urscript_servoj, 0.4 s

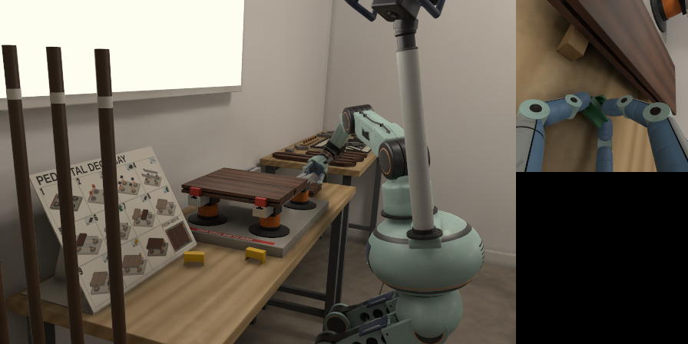R joints 62 67 49 51 99 -80, 371 -420 25, 36 73 -57, 90 -12 42, 20, tips 0 -23 146, 8 5 141, -17 14 146. Torso joints 140. Base. Camera -104 1478 499, 33 -92 -22, -94 -35 5
servoj([1.0770, 1.1751, 0.8608, 0.8835, 1.7316, -1.3991])
rq_move(219)
set_thumb([0.000, -0.023, 0.146])
set_index([0.008, 0.005, 0.141])
set_middle([-0.017, 0.014, 0.146])
set_torso([0.140])
set_base([0.000, 0.000, 0.0000])

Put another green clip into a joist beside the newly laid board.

servoj([1.0923, 1.1908, 0.8085, 0.8777, 1.7601, -1.3827])
rq_move(245)
set_thumb([0.000, -0.013, 0.142])
set_index([0.008, 0.004, 0.141])
set_middle([-0.010, 0.000, 0.141])
set_base([0.000, 0.000, -0.0001])
